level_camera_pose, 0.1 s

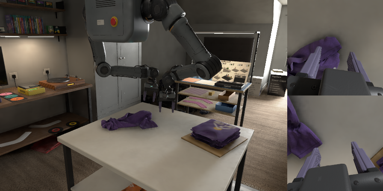R 153 461 1219, 2 100 10, 100 -1 -8, 70. L 46 462 1446, -13 99 -2, 99 13 4, 60. Base. Camera 577, 0 29 96, 100 -1 0
R538615555502600510600499492070 L511615611487599498599513504060 B500500500

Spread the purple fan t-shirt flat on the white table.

R534618555501600508600499500070 L511617611485599497597515518060
